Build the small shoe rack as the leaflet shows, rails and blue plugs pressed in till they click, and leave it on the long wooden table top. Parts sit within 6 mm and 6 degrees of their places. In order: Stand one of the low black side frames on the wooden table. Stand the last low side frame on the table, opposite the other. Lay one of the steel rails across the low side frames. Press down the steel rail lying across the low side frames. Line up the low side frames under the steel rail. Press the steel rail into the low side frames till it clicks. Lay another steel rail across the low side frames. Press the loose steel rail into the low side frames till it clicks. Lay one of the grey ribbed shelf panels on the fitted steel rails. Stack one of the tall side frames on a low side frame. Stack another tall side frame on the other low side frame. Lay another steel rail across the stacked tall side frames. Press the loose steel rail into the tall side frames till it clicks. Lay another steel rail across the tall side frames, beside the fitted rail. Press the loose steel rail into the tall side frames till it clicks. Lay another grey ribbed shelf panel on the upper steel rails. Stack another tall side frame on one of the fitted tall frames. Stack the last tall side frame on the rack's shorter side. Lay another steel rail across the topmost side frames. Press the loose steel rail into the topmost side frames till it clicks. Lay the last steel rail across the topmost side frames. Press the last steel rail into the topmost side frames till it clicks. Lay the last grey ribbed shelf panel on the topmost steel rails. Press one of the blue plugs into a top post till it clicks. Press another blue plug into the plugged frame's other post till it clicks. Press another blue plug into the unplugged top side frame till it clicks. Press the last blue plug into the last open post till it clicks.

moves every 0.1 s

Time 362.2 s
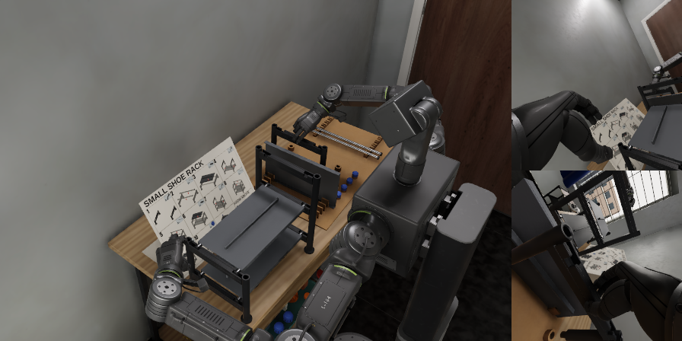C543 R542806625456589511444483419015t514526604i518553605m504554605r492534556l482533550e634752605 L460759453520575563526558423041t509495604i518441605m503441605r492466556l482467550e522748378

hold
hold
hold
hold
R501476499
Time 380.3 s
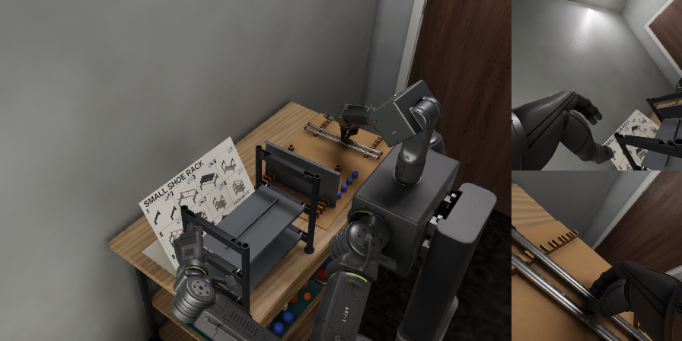C543 R595850682491600499555506583007t512530604i518550605m504550605r492534556l482533550e613769601 L471740445505571571524568431041t509495604i518441605m503441605r492466556l482467550e535755373

R501479499
R500472499
R501468499e519471509
R501475499e513478506
hold
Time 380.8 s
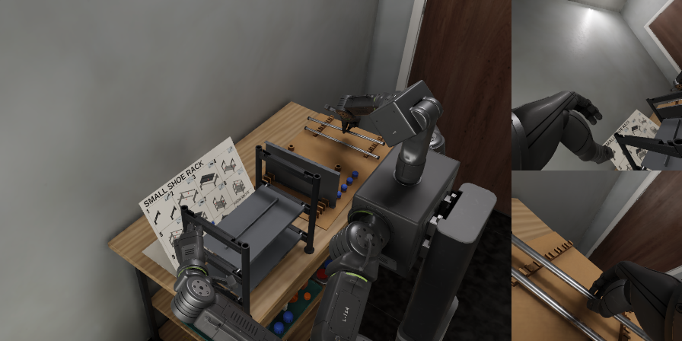C543 R595840682491600499555506583007t512531604i518550605m504551605r492534555l482533550e620758605 L471740445505571571524568431041t509495604i518441605m503441605r492466556l482467550e535755373

hold
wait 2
R501499499
hold
hold
R495482492500499501500
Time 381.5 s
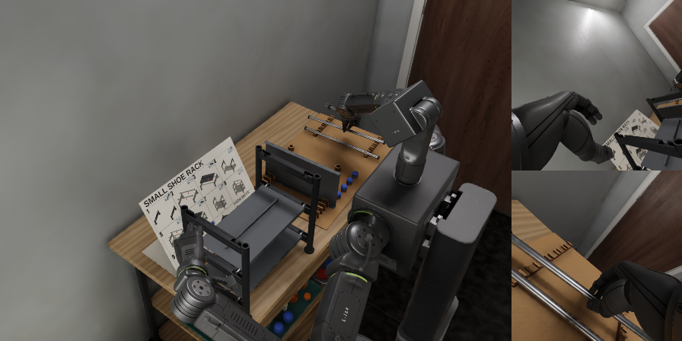C543 R595839682491600499555506583007t512531604i518550605m504551605r492534556l482533550e621757605 L471740445505571571524568431041t509495604i518441605m503441605r492466556l482467550e535755373

R489465483500499502500
R481453472501498503500
R476452463500498503500
R472455457500497504500
R469458454499497505500e524480498
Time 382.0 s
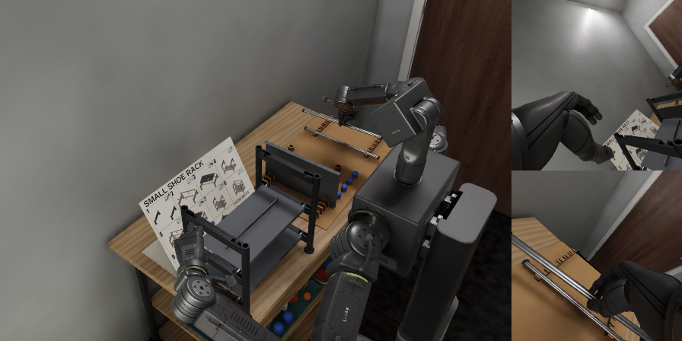C543 R587822671487599500553507585007t512531604i518550605m504551605r492534555l482533550e633746606 L471740445504571571524568431041t509495604i518441605m503441605r492466556l482467550e535755373

R467461452499497506500e519484496
R467462452498496507500e514487497
R467464451497496508500e512489497
R467465451497495509500e508490498
R467466450496495510500
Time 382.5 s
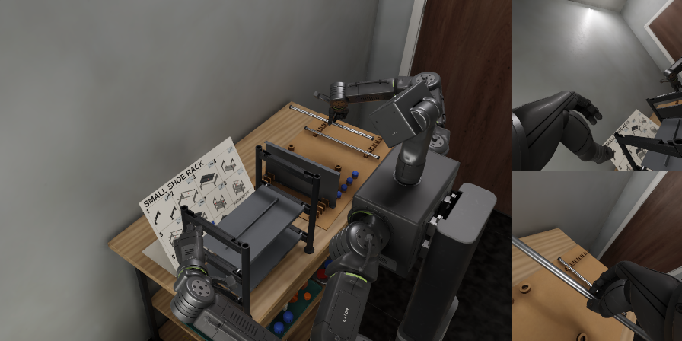C543 R573807651477597497547513587007t512531604i518550605m504551605r492534555l482533550e640741604 L471740445505571571524568431041t509495604i518441605m503441605r492466556l482467550e535755373

R466467450495494509500
R466467450495492508500
R465468450496488506500
R464468449498484505500e488483501
R464468449499481503500e483473500
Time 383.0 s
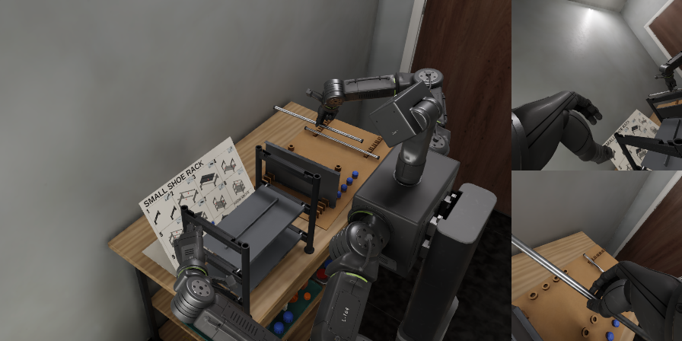C543 R557793630468594489533522592007t512531604i518550605m504551605r492534556l482533550e639737604 L471740445505571571524568431041t509495604i518441605m503441605r492466556l482467550e535755373

R464469449500480502500e478471500
R464469449500480500500e474469499
R464469449501480500500e470468497
R464469449501480499500e467464494
R464469449501480500500e466465492
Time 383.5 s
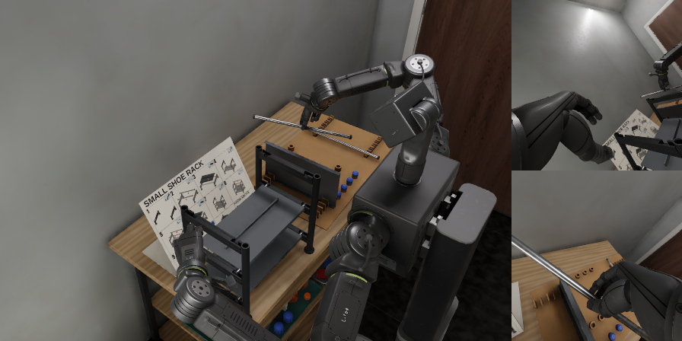C543 R542780609471594482505521598007t512531604i518550605m504551605r492534555l482533550e628724604 L471740445505571571524568431041t509495604i518441605m503441605r492466556l482467550e535755373

R464469449502480500500e465467490
R464469449502480500500e464465486
R465470449502481500500e463467483
R464470449502481500500e463471482 L502499500
R464471448502481501500e463477482
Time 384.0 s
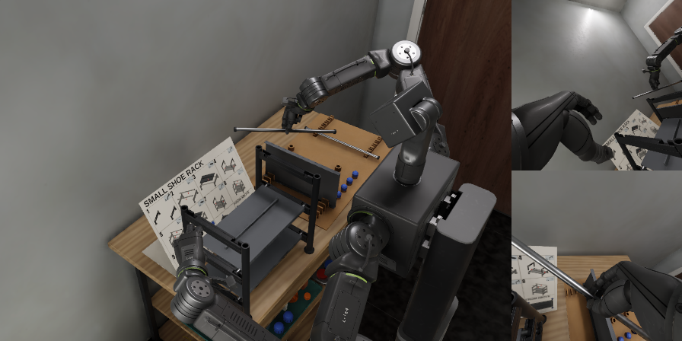C543 R526768587478595478478518596007t512531604i518550605m504551605r492534556l482533550e613709598 L471740445505571571524568431041t509495604i518441605m503441605r492466556l482467550e535755373

R463472448502480501500e463481481
R464474448502480501500e462484480
R464476448502481501500e461486478
R463478447503481501500e460488476
R462480446503482501500e458490473
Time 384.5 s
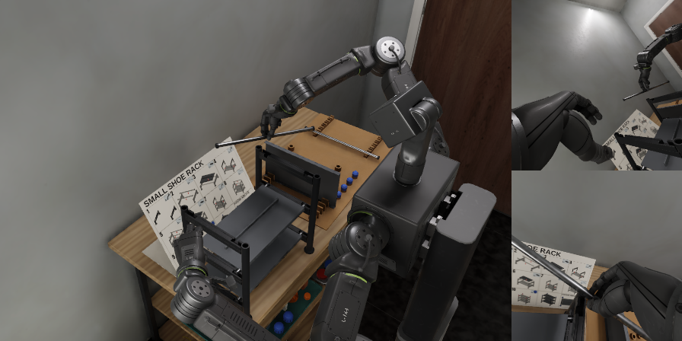C543 R510757565484596476452514587007t512531604i518550605m504551605r492534556l482533550e596702589 L471740445505571571524568431041t509495604i518441605m503441605r492466556l482467550e535755373

R462483445503482501500e457493470
R462488445504483500500e456496467
R463494446504484499500e456499464
R466502451504486498500
R470510458504488497500
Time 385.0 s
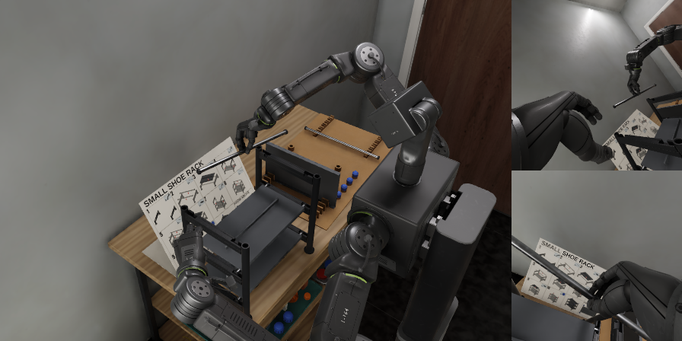C543 R493753542492597479432510573007t512531604i518550605m504551605r492534555l482533550e578700575 L471740445505571571524568431041t509495604i518441605m503441605r492466556l482467550e535755373

R477519468504490497500
R483526476504491497500
R490532485504492497500
R494533490504493496500e482514488
R498524495
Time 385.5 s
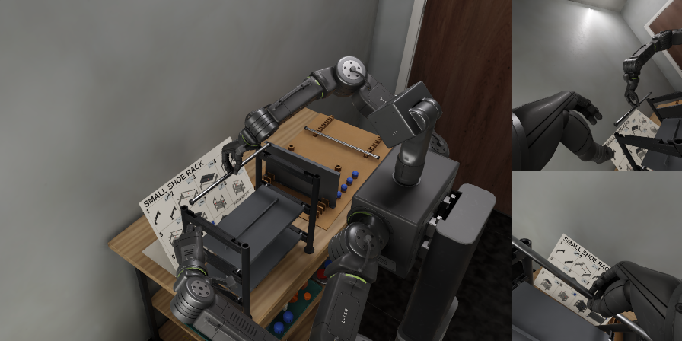C543 R486764532500599484424511564007t512531604i518550605m504551605r492534556l482533550e566706567 L471740445505571571524568431041t509495604i518441605m503441605r492466556l482467550e535755373

hold
hold
hold
hold
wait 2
R501503501501500500500
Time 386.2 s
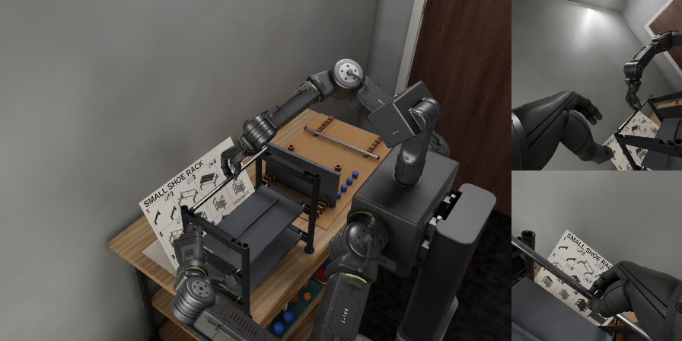C543 R485767531502599485423511563007t512531604i518550605m504551605r492534556l482533550e565707566 L471740445505571571524568431041t509495604i518441605m503441605r492466556l482467550e535755373

R502507501501501500500
R502510502
R502510501
R502508501
R502507500
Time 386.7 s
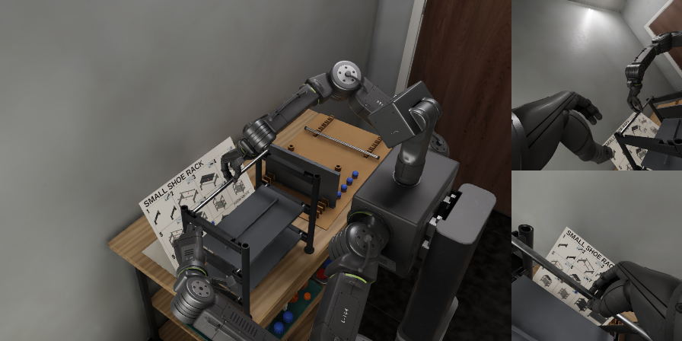C543 R485771532502599486423510563007t512531604i518550605m504551605r492534556l482533550e564708566 L471740445505571571524568431041t509495604i518441605m503441605r492466556l482467550e535755373

R502506500
R502506500
R502505500
R502504500
hold
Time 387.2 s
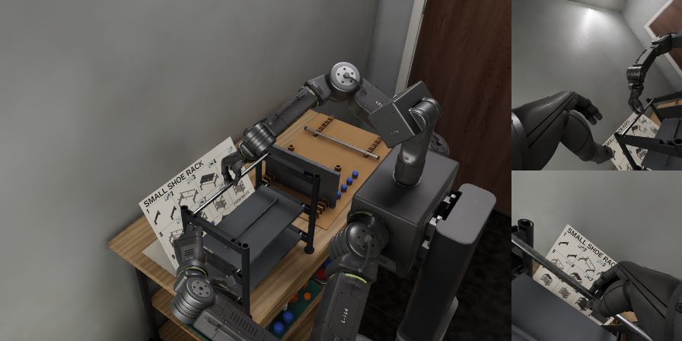C543 R486773532502599486423510563007t512531604i518550605m504551605r492534556l482533550e564709566 L471740445505571571524568431041t509495604i518441605m503441605r492466556l482467550e535755373

hold
R501500501
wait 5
R502499501
hold
hold
Rt497486500i500510500m500511500
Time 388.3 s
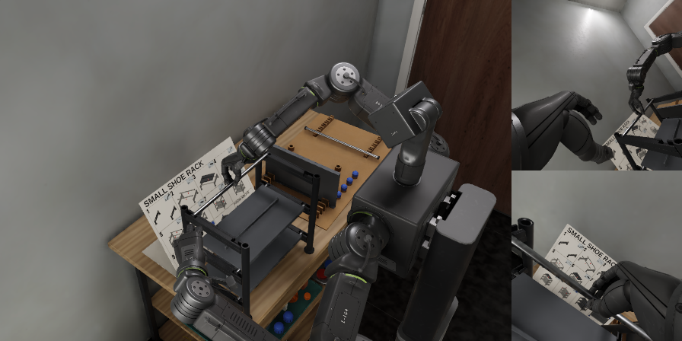C543 R486774532502599486423510563008t512530604i518550605m504551605r492534556l482533550e564710566 L471740445505571571524568431041t509495604i518441605m503441605r492466556l482467550e535755373

Rt497480498i500509499m501509498
Ri499509499m501509498
R502500500t498487499i500508500m500507500
Rt500500501i500504501m499503502
Rt500505501i500501501m499501502
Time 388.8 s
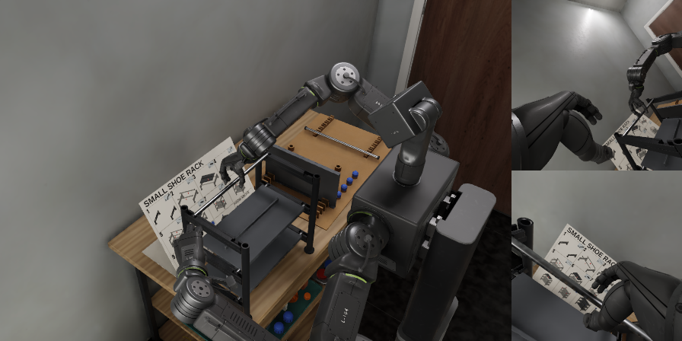C543 R486774532502599486423510563038t509512604i518562605m504563605r492534555l482533550e564710566 L471740445505571571524568431041t509495604i518441605m503441605r492466556l482467550e535755373

Rt500507501
Rt500505500
Rm500499500
hold
hold
R505479504499503501500 L504504521494495500500t504493500i502504500m502504500
